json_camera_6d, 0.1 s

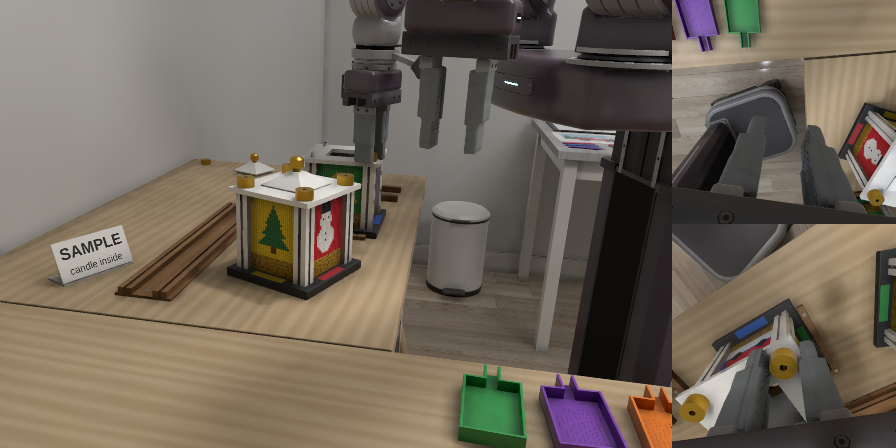R 52 -108 906, -3 95 32, -52 26 -82, 28. L 109 -82 565, -4 95 32, -90 -17 41, 32. Base. Camera 314, 3 -95 -32
{"right": {"position": [0.052, -0.108, 0.906], "rotation": [0.855, 0.190, -0.483, -0.518, 0.257, -0.816], "gripper": 0.028}, "left": {"position": [0.109, -0.082, 0.565], "rotation": [-0.441, 0.270, -0.856, -0.897, -0.172, 0.408], "gripper": 0.032}, "base": [0.000, 0.000, 0.000]}

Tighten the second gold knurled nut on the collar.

{"right": {"position": [0.051, -0.108, 0.906], "rotation": [0.999, 0.036, -0.010, -0.021, 0.319, -0.948], "gripper": 0.028}, "left": {"position": [0.109, -0.083, 0.565], "rotation": [-0.441, 0.270, -0.856, -0.897, -0.171, 0.408], "gripper": 0.032}, "base": [0.000, 0.000, 0.000]}
